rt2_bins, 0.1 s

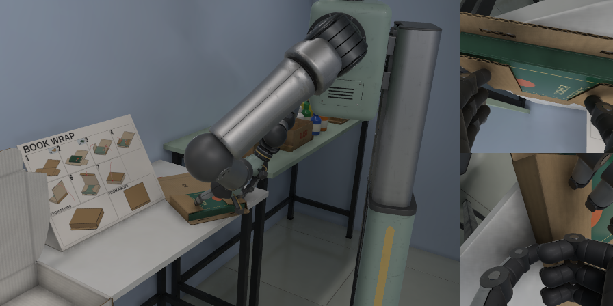R 345 -185 20, 45 22 -86, 73 46 50, 0, tips 0 -1 146, 23 11 108, 0 11 108, -23 11 108. L 387 -71 53, 42 -63 -65, 75 64 -14, 108, tips 0 64 145, 23 -57 148, 0 -62 147, -23 -61 147. Base. Camera 43 1305 704, 21 -92 -34, -97 -23 4

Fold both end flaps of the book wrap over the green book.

0 128 128 128 128 128 128 255 128 128 128 128 128 128 128 128 128 128 128 128 128 128 128 128 128 128 45 128 127 129 128 127 128 128 128 128 128 128 128 128 128 128
